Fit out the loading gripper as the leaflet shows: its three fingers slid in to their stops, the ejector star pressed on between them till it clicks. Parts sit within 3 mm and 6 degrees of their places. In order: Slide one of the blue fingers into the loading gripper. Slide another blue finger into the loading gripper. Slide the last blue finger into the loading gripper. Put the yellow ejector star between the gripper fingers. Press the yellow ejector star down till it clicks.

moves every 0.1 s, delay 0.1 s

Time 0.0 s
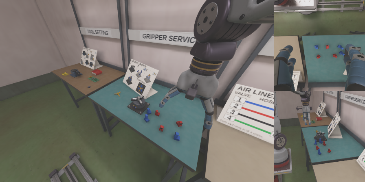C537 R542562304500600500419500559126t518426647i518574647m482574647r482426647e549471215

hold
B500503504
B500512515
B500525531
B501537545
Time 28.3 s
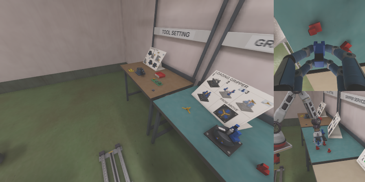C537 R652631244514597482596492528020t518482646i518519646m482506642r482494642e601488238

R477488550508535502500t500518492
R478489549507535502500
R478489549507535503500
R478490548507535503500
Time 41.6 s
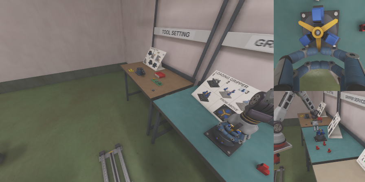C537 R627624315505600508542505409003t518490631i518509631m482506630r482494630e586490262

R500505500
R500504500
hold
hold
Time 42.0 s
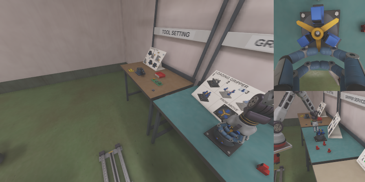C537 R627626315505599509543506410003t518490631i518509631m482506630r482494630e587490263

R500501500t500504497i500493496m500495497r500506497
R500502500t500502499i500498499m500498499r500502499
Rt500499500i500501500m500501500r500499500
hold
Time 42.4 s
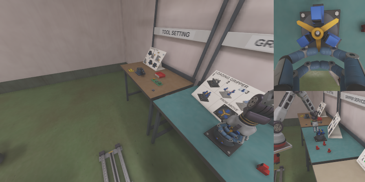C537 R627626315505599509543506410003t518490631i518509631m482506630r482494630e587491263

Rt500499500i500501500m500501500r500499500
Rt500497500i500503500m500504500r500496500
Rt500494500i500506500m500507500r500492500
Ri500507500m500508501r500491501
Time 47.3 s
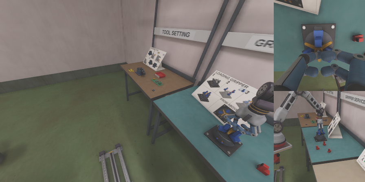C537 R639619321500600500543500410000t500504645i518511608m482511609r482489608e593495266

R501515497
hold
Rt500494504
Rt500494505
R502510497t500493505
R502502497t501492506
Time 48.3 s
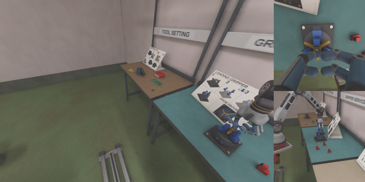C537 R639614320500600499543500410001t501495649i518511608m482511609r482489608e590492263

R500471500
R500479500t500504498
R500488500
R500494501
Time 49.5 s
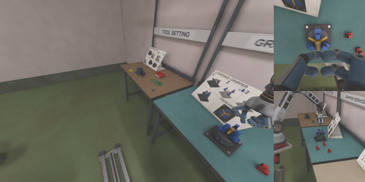C537 R639602320500600499543500410000t500500647i518511608m482511609r482489608e587489260

hold
hold
hold
hold
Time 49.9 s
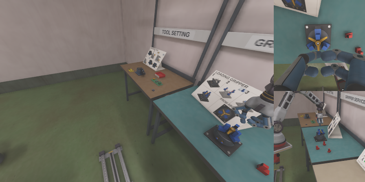C537 R639602320500600499543500410000t500500647i518511608m482511609r482489608e587489260

done
